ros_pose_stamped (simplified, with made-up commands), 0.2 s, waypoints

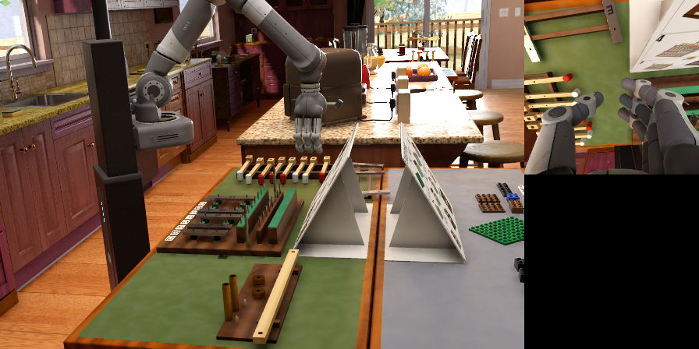R 477 -324 176, 0 0 -100, -70 -71 1, 27, tips 0 -26 176, 30 24 178, 0 24 178, -30 24 178. Base. Camera -430 -1982 627, 38 88 -27, 91 -41 -6
pose: {position: {x: 0.4774, y: -0.3237, z: 0.1760}, orientation: {x: 0.925, y: -0.381, z: -0.001, w: 0.002}}
gripper: {position: 0.0271}
thumb: {thumb_x: 0.0000, thumb_y: -0.0263, thumb_z: 0.1758}
index: {index_x: 0.0303, index_y: 0.0241, index_z: 0.1779}
middle: {middle_x: 0.0000, middle_y: 0.0241, middle_z: 0.1783}
ring: {ring_x: -0.0303, ring_y: 0.0241, ring_z: 0.1783}
base: {forward: 0.0000, left: 0.0000, turn_left: 0.000}

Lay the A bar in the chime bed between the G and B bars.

pose: {position: {x: 0.5249, y: -0.3010, z: 0.1728}, orientation: {x: 0.934, y: -0.356, z: 0.001, w: -0.002}}
gripper: {position: 0.0279}
thumb: {thumb_x: 0.0000, thumb_y: -0.0270, thumb_z: 0.1753}
index: {index_x: 0.0303, index_y: 0.0248, index_z: 0.1776}
middle: {middle_x: 0.0000, middle_y: 0.0248, middle_z: 0.1776}
ring: {ring_x: -0.0303, ring_y: 0.0248, ring_z: 0.1776}
base: {forward: 0.0004, left: 0.0000, turn_left: 0.000}
